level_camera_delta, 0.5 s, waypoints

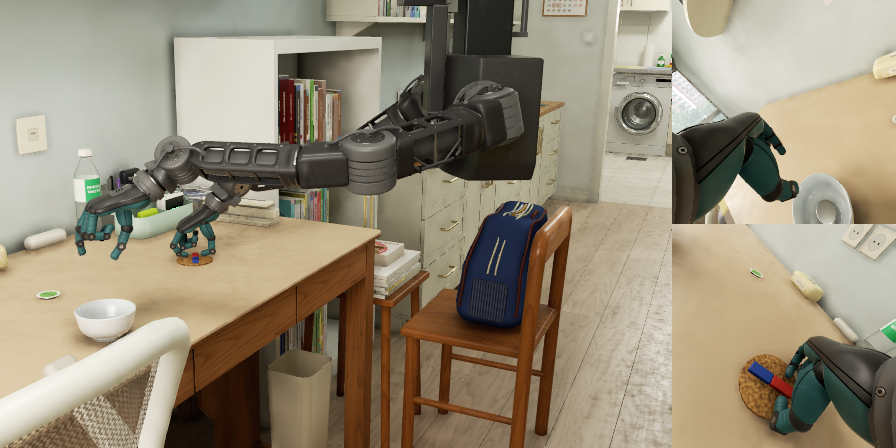R -352 578 1872, 0 100 0, -98 0 -21, 18, tips 17 23 107, 18 68 107, 7 43 67, -10 41 59. L -432 410 1368, -23 97 -10, 89 25 38, 27, tips 15 -18 124, 15 -76 125, 7 -44 74, -10 -41 66. Base. Camera 579, 0 25 97, 100 -1 0

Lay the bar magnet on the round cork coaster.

R500467500500500500508t500496499i498506500m500500508r500499506 L500500500500500500501t500500500i500500500m500500500r500500500 B500500500
